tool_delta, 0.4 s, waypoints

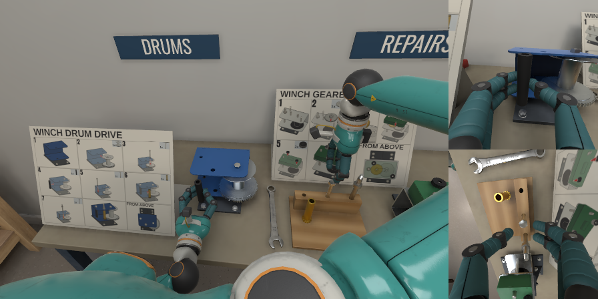R 263 483 451, 1 100 -1, 17 1 98, 32, tips 0 -25 145, 12 24 147, -12 24 147. L -103 569 466, 9 0 100, 100 0 -9, 12, tips 0 15 145, 12 -14 147, -12 -15 146. Base. Camera 648, -4 66 75, 100 6 0

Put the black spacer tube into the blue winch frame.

R499498509500500488501t500500500i500499500m500500500 L496502504501487499488t500482491i500517493m500514495 B500500500
